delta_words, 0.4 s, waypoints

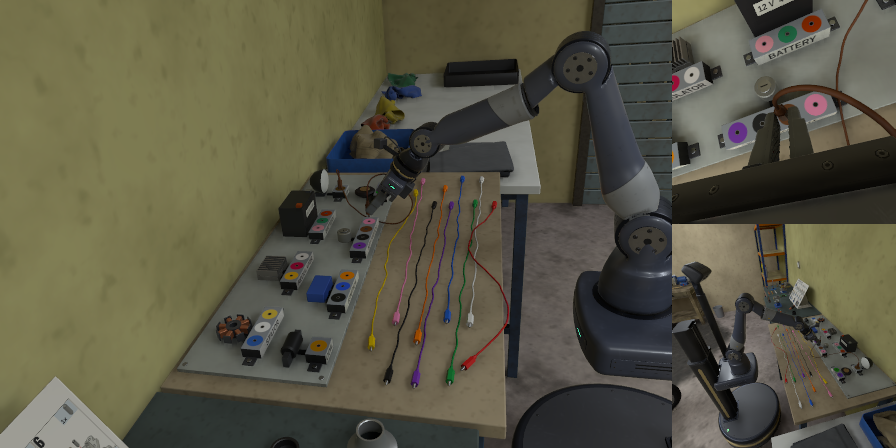R 26 593 1200, -60 78 20, 32 1 95, 12. Base. Camera 684, -5 46 88, 99 11 0

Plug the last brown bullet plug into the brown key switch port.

R left 5 down 14 away 2 tipaway 0 close 12 B500500500
